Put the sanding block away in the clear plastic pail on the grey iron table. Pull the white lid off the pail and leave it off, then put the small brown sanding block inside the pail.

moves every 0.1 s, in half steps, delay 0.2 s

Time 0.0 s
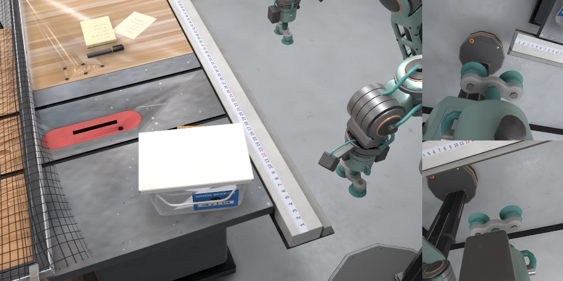C549 R544693503500600500467500594040e591622447 L560681372500600501467499594040e631621343

hold
R495508489500496500500 L497510501504500505500
R486518471500488500500 L492522504512500511500
R475530452500482500500 L485536504521500519500
R465538433500476500500 L481546504526498522500
R461546425500472500500 L479550505529498525500
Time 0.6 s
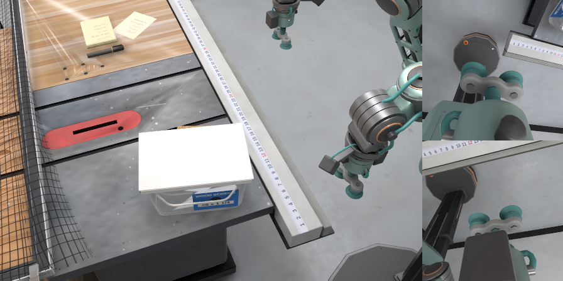C549 R542696499500600500462501592040e590623445 L559684373494600507467492594040e630622337

R461550425500470500500 L480550508531498526500
R462550428499468502500 L479550513531498526500
R462550428499468502500 L481552514529496525500
R462550428500470500500 L481556514530496523500
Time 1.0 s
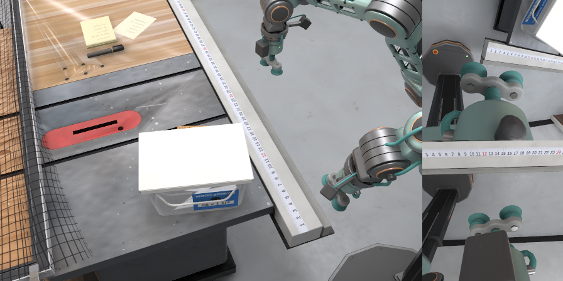C549 R533707483501600500443501582040e585628436 L554696374476593526469467589040e625630315

R463550427500470500500 L478556512530496523500
R461554425499470502500 L477558513533496522500
R462554428501470503500 L477560513533494522500
R463556429499470502500e478544461 L477562516531492521500
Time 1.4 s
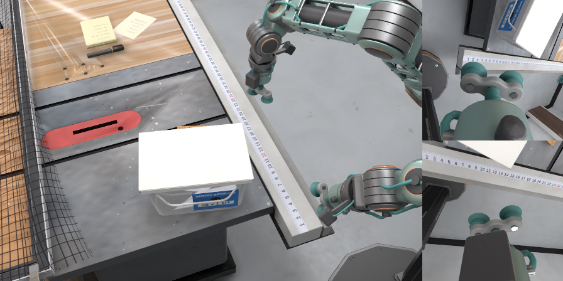C549 R526718467501600500425501566040e581635427 L549708377459580544474444579040e621641301

R465558430500470500500e477544465 L476564518531494521500
R467558434500470500500e483530479 L473564518531494521500
R468558437499472502500e488514497 L475566519533492520500
R473548448499476502500e489510502 L479558517528490516500
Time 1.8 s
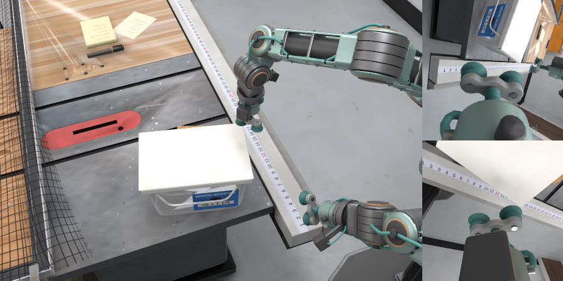C549 R518731451501600500412500548040e576644419 L544721380445560558482424562040e614657291

R480536462499482502500e490512500 L483546515523492513500
R489522481499490502500e494506501 L489528509513496509500
R497508493e499500502
Re502498501 L502502501
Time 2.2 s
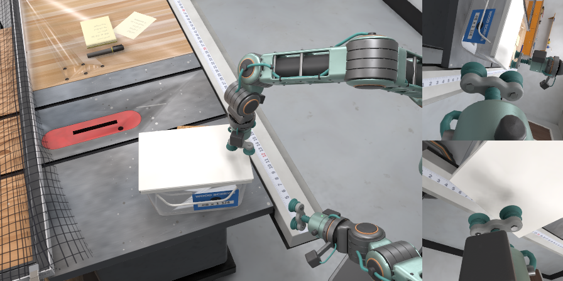C549 R512740441500600500406500533040e573647419 L539733384435543563487412546040e608677287

R503498499500500500500
hold
R500500500500500500460
R499508502
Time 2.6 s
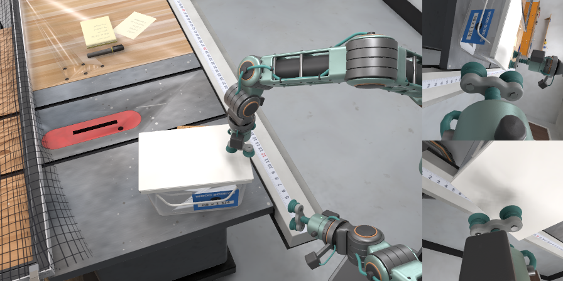C549 R513741440500600500405500532040e573647419 L539734384435541563488412545040e607680287

R499522502 L500500500
R497532501
R497536501
R497530501
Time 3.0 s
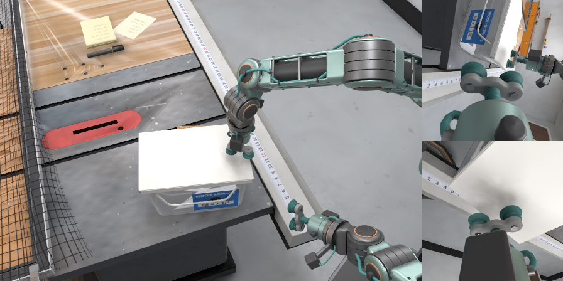C549 R512744440500600500405500532000e572649419 L539734384435541564488412545040e607680286

R500522500
R502512501
hold
hold
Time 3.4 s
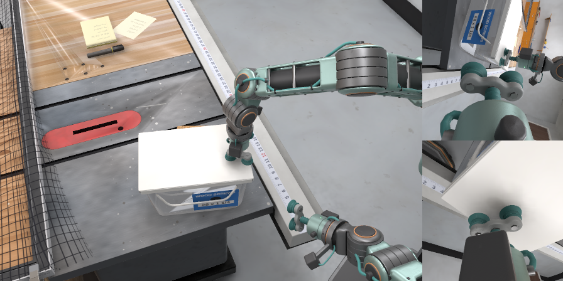C549 R512750441500600500405500532000e570652419 L539734384435541564488412545040e607680286

hold
R501500496500504500500 L493516507508496503500
R500500490500508500500e502492504 L484534516516494508500
R501500484500512500500e506488506 L478552521523490513500
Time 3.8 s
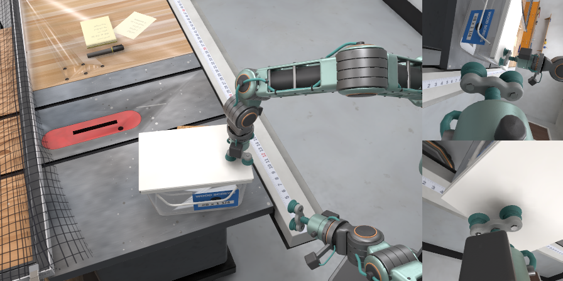C549 R512750441500600500405500532000e569652418 L539734384434541564488411545040e607680286

R501500481500514500500e507488504 L475562526526488515500
R503500478500518500500e509490501 L475568534529484515500
R505500475500522500500e508486503 L476566539529482515500
R505500472500524500500e510484507 L478566550526480515500
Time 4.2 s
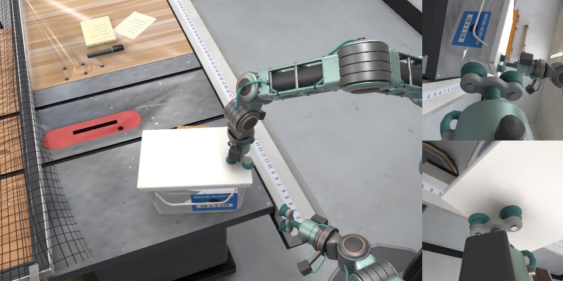C549 R512750437500600500409500541000e570651419 L534746389427524564494404529040e602699289

R504500469500524500500e508488503 L480562559526478515500
R505500472500524500500e509492497 L487552573524478514500
R505500475500522500500e506490502 L493536585523476513500
R503502478500518500500e506490506 L493528592521474512500
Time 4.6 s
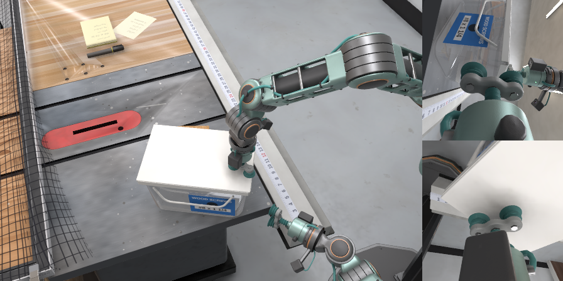C549 R514750431500600500418500557000e572648420 L530760400416504555502401510040e598726302

R502500482502514501500e504492505 L489524591518472512500
R502500487502510501500 L484516574513476509500
R500502490499506502500 L480508551510482507500
R500500493 L486502524505490503500
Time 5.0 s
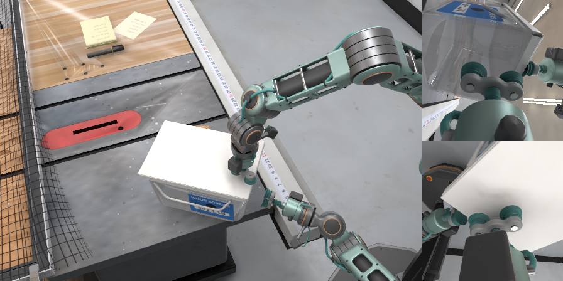C549 R514750426500600500426500568000e573646421 L528767420408490538510401498040e598747330

L496498507502496501500
hold
hold
L488502504500500500460
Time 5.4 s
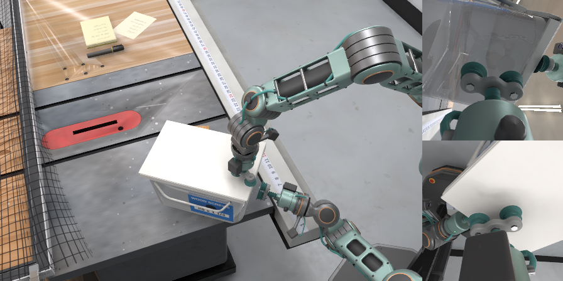C549 R514750425500600499428500569000e573645421 L525767424406487532512401496040e600751343

L475502505
L466500508500498500500
L462498510
L469498510
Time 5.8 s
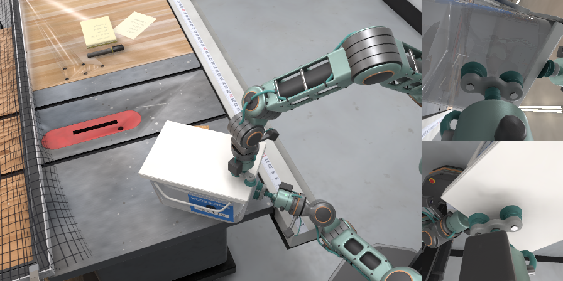C549 R514750425500600499427500569000e573645421 L521767425406487531513401496000e600751344

R504502498501502498500 L474500506
L479498505
hold
R511502498499500497500
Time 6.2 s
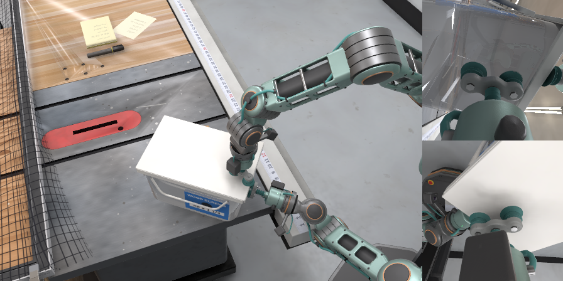C549 R513750426499600500428499569000e573646421 L517767426406485531514401495000e600750349

hold
R509502497
L490498500
R504496498 L496500499
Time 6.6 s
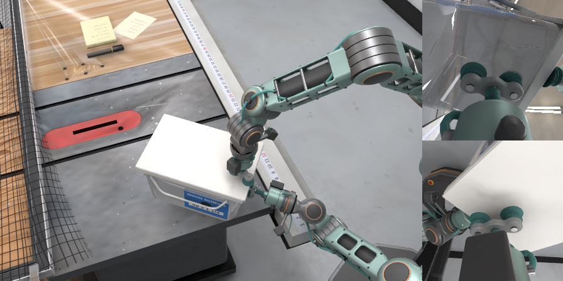C549 R513750426498600500427499569000e573645421 L516767426406485531514401495000e600750350

R500488500 L498502499
R498480503 L498506499
R498474503 L500510500
R499466502
R497456501 L499512497
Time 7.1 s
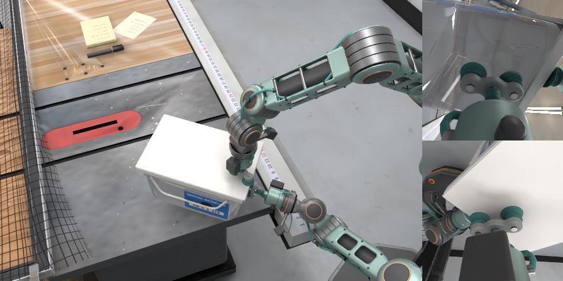C549 R513749426500600500428500569000e573645422 L516767426406486531513401496000e600750349

R500454500 L501502498
R499454502
R499454502 L498500499
R500458500
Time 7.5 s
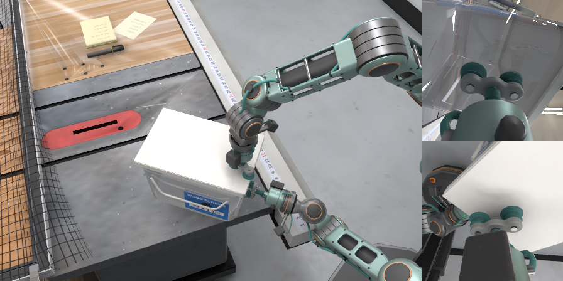C549 R513741426500600500428500569000e576641423 L516767426406487531513401496000e600750349

R500474500 L500500500
hold
hold
hold
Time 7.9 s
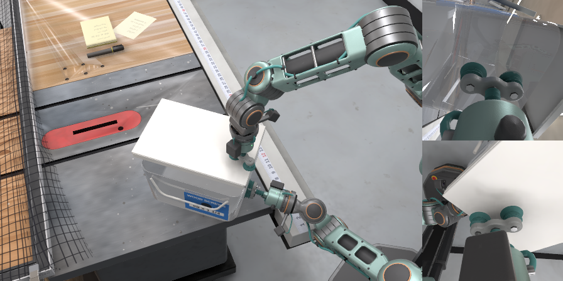C549 R513733426500600500428500569000e579637425 L516767426406487531512401496000e599750348

hold
R500500500
R497500512502500501500 L503500499502500501530
R491500535502496501500 L506502499
R486500560500494500500 L507502497
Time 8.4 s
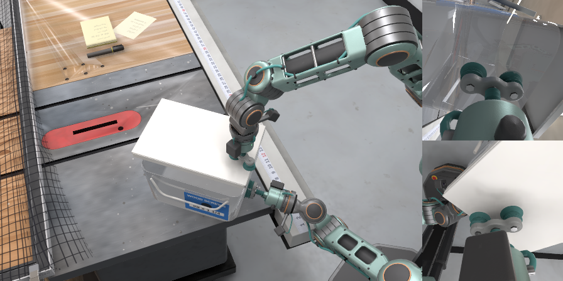C549 R513733426500600500427500569000e579637425 L516767426406487531512401496000e599750348

R481502586500492500500 L511502498
R478502601500490500500 L521502495
R477504605502488501500 L534502489
R478504601502488501500 L549490480e505508465
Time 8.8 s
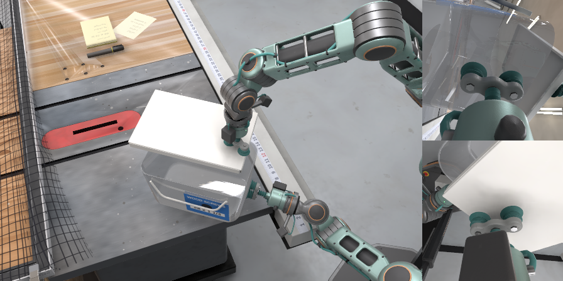C549 R509733441500600500424500565000e576638430 L519768425406487531512401496040e600750347

R477504602502488501500 L567470473e501502452
R477506605502490501500 L564456473e495492453
R477508605502490501500 L547452481
R478512604502488501500 L526464491
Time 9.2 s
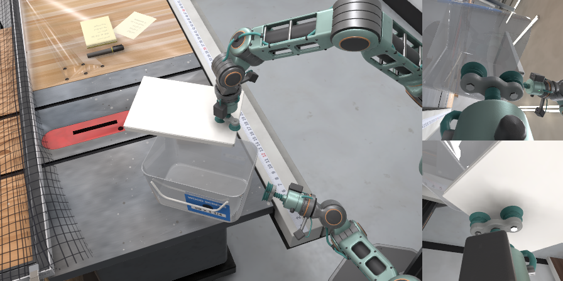C549 R505734460500600500419500558000e569640441 L529765422406487531512401496040e600751340

R477512602502488501500 L509482497
R477516602502488501500
R477518602502488501500
R478522601500490500500
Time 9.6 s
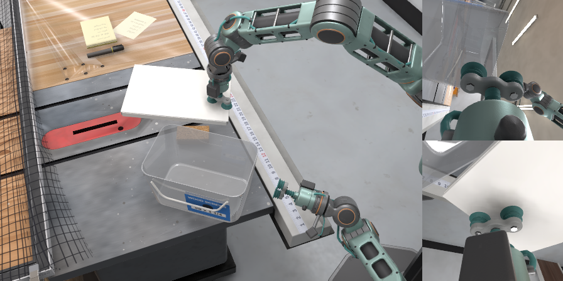C549 R499737486500600500413500549000e562646455 L536758419406487531512401496040e599749335

R478526601500490500500
R477532598502488501500
R478538596502488501500
R481544593501488503500
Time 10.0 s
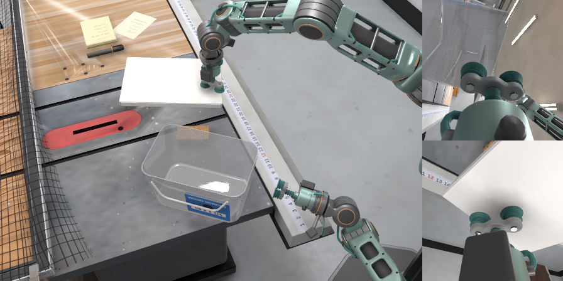C549 R494741505501600499409501542000e557656473 L535758419406487531512401496040e599748335

R486552589501488503500
R492562584502492501500
R498574574
R509580559
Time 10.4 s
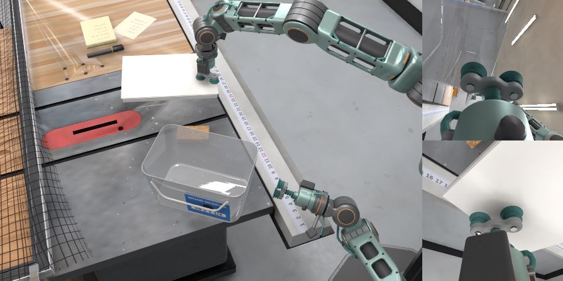C549 R490752528500600500405500533000e555672491 L535758419406487531512401496040e599748335

R517584543501500503500
R520576523
R520558509
R513534502
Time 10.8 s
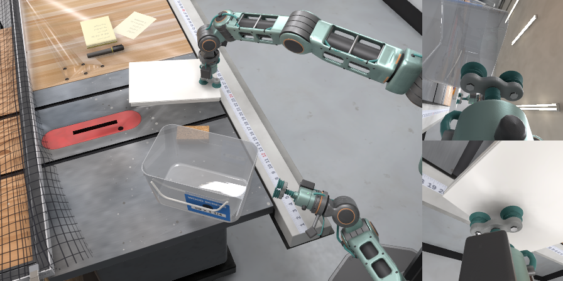C549 R492770540500600500405500532000e556689502 L535758419406487531512401496040e599748335

R506512499500500500500
hold
hold
hold
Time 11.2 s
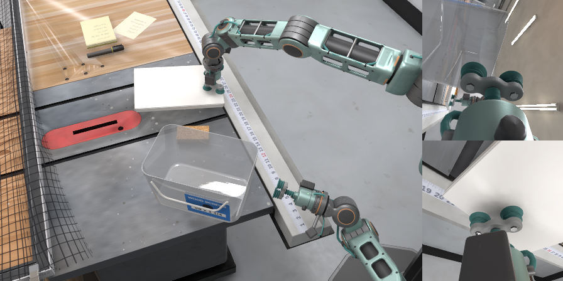C549 R495776541500600500405500532000e555692502 L535758419406487531513401496040e599749335

R500500500 L500500500
R500504500
R500520500
R500538500
R500550500
R500550500
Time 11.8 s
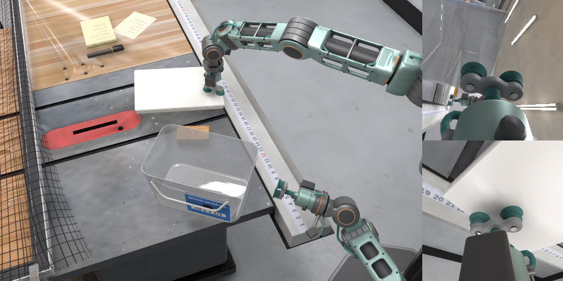C549 R495779541500600500405500532000e555694502 L535758419406487531513401496040e599749335

R500540500
R500526500499500502530
R500512500
R500508500500500500500
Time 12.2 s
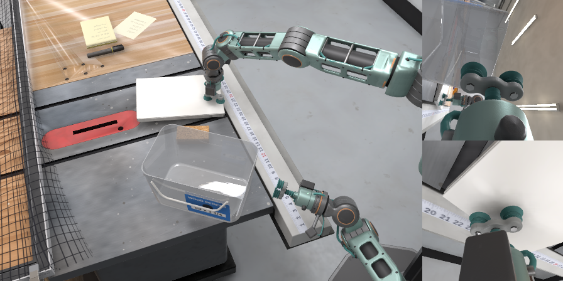C549 R495788541500600500405500532000e556702503 L535758419406487531512401496040e599749335

hold
hold
hold
hold
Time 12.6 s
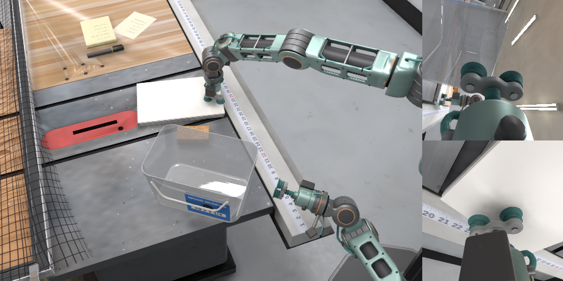C549 R494790541500600500405500532040e556705504 L535758419406487531512401496040e599749335

hold
hold
R498482499
R496460492
R486444474500498500500
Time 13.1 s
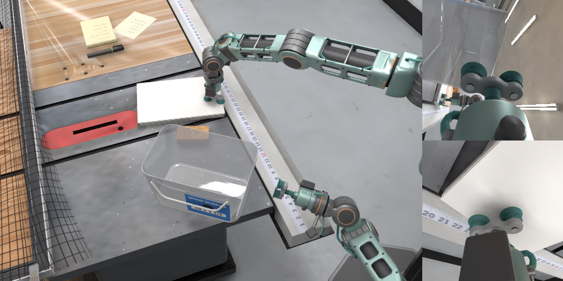C549 R495790541500600500405500532040e556705504 L535758419406487531513401496040e599749335

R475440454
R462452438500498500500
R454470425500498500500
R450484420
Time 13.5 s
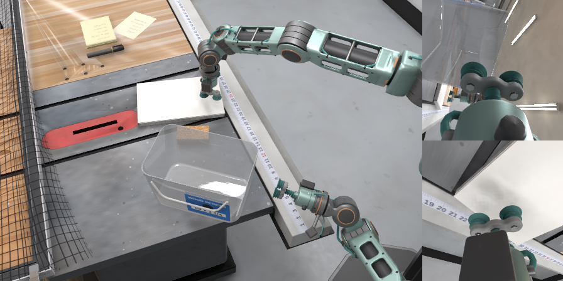C549 R490778534500600500405500531040e554695500 L535758419406487531513401496040e599749335

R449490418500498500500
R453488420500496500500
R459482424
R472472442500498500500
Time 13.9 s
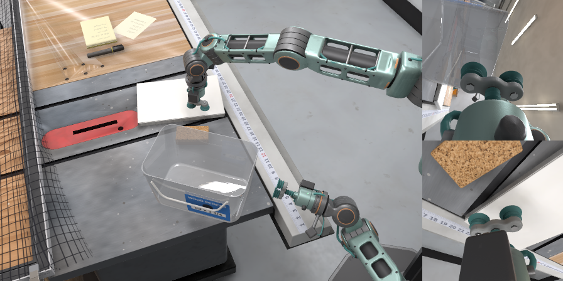C549 R480774516500600500404500529040e550694491 L535758419406487531513401496040e599749335

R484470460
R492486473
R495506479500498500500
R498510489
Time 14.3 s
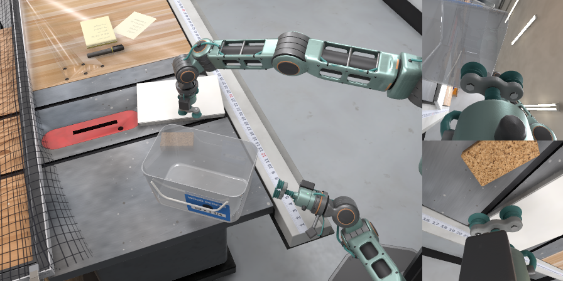C549 R474769505500600500404500528040e548694485 L535758419406487531513401496040e599749335

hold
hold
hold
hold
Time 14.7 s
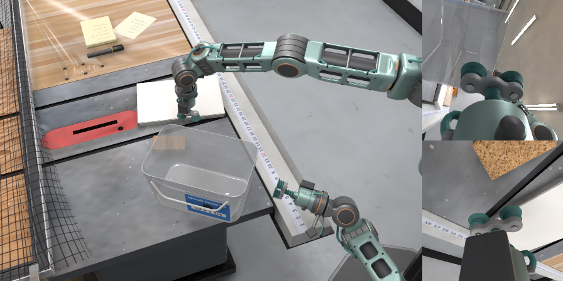C549 R474771503500600500404500527040e547694483 L535758419406487531512401496040e599749335

R496492495500492500500
R493482493501484503500
R491474489501474503500
R490472483501468503500
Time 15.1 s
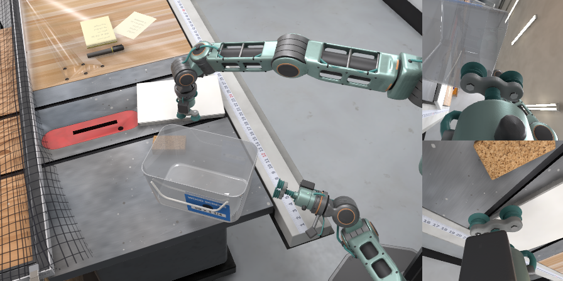C549 R473769502500600500403500523040e547694483 L535758419406487531513401496040e599749335

R486484478501466503500
R482500476502464504500
R485518480503464502500
R487526484502468501500
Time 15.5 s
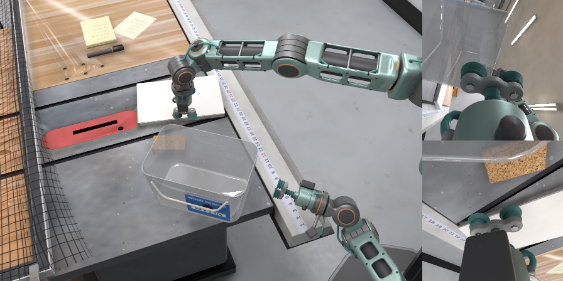C549 R470765498497600500400497500040e547693482 L535758419406487531513401496040e599749335

R492524487501474503500
R496518492501480503500
R498508496
R500502500500496500500
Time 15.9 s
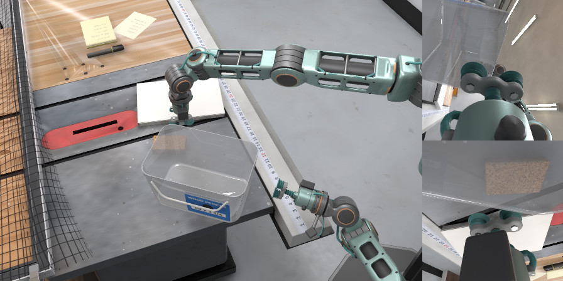C549 R468770495496600501402496479040e547701482 L535758419406487531512401496040e599749335

hold
hold
R503524495500502500460
R507548490
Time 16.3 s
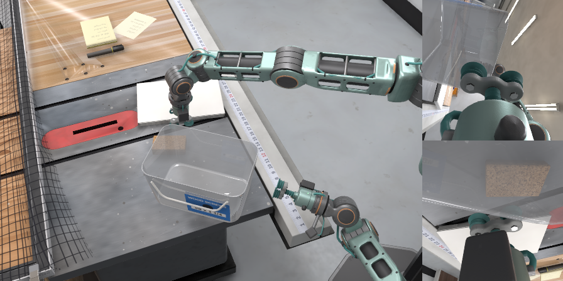C549 R468771495495600501404496474040e547702482 L535758419406487531513401496040e599749335

R505560489500502500500
R504562491
R503550495
R501530498
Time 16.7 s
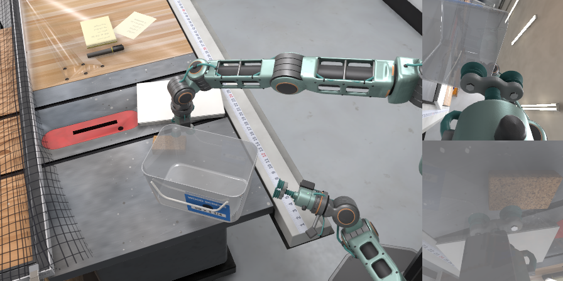C549 R469781493495600501403496475000e547707481 L535758419406487531513401496040e599749335

R502514501
hold
hold
hold
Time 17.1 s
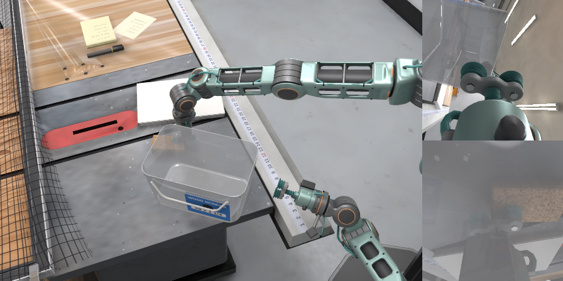C549 R469786493494600500403494475000e547712480 L536757419406487531513401496040e599748335

R502482501e498488503
R504454501e496462499
R507422500e493434496
R513402499e493420493
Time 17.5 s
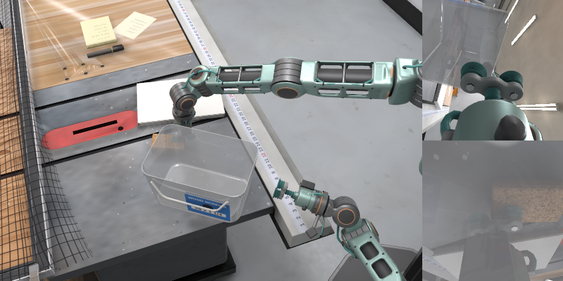C549 R469785493493600500403494475000e547711481 L535758419406487531513401496040e599749335

R520396499e501412488
R523394501e503410485
R527396503
R532402502502502494500
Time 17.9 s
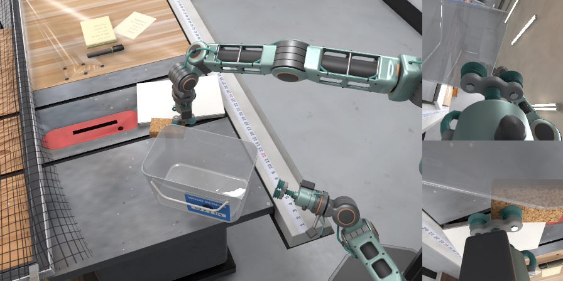C549 R470764493493600500403493475000e546694479 L535757419406487531513401495040e599748335

R536410493502514494500
R539420478500524493500
R534440453500530493500
R528460430498534492500
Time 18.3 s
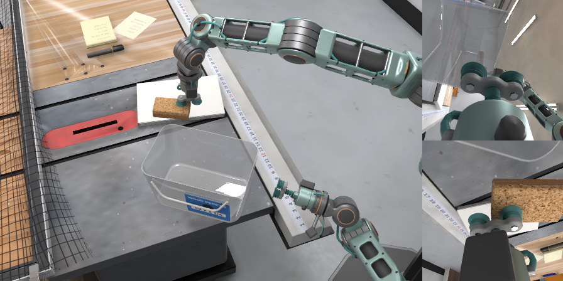C549 R476743493493600500402493482000e549674472 L535758419406487531513401496040e599749335

R522476414498536492500
R516488409497536493500
R513494410497536493500
R510498410497534493500
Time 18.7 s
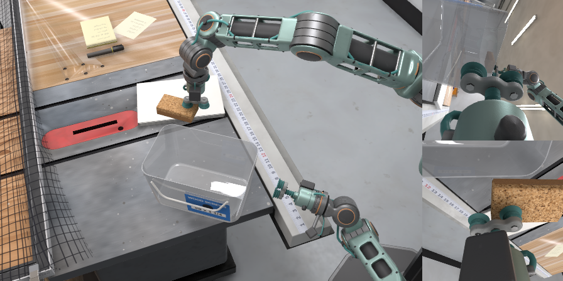C549 R482735477495600501400494508000e553660458 L535758419406487531513401496040e599749335

R508502409497534493500
R507504411496534492500
R507506415497534491500
R505508421496532492500
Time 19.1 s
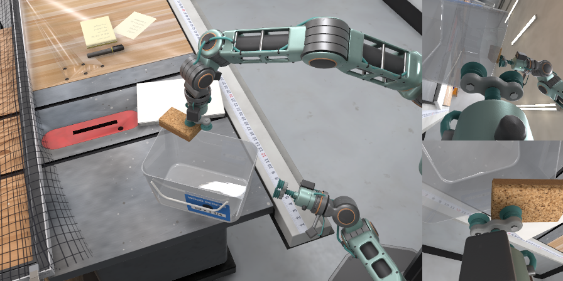C549 R484735458496600501406496534000e557656446 L535758419406487531513401496040e599749335

R504506437497524493500
R503504456496516495500
R503504478
R502502494
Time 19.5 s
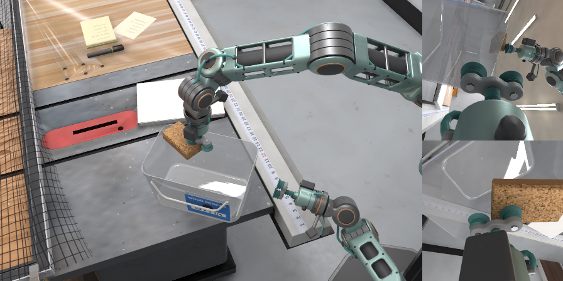C549 R485736442499600501416499554000e558655440 L535758419406487531513401495040e599749335

R502500501496500495500
hold
hold
R500524500
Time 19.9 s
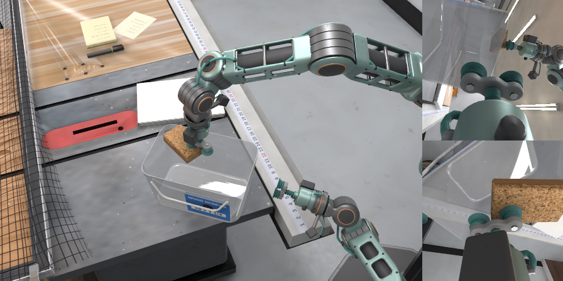C549 R485736440500600500417500556000e558656440 L535758419406487531513401496040e599749335

R500552500
R500578500
R500594500
R500604500
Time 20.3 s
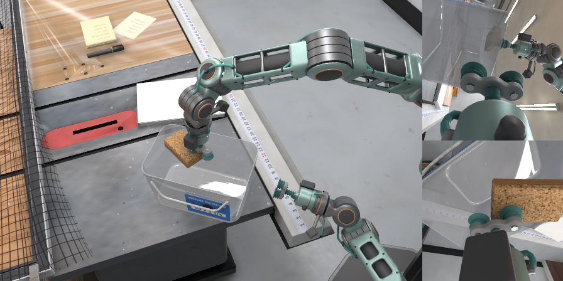C549 R485744440500600500417500556000e557658439 L535758419406487531513401496040e599749335

R500606500
R500606500
R500600500
R501584498
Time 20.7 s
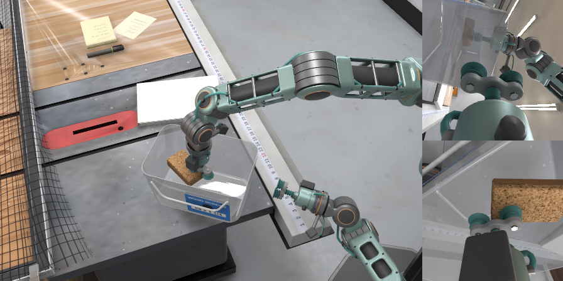C549 R485767440500600500417500556000e552671437 L535758419406487531513401496040e599749335

R503568499
R503542499
R503524499499500502530
R502512501
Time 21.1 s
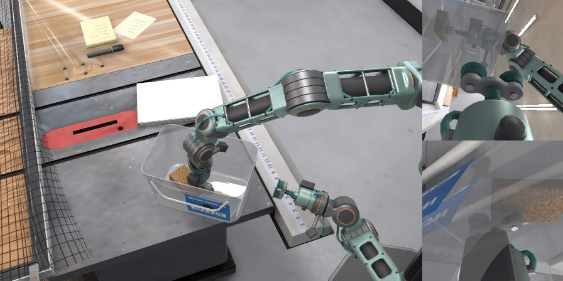C549 R485784440500600500417500556000e548684437 L535758419406487531512401496040e599749335

hold
hold
R500502500
hold
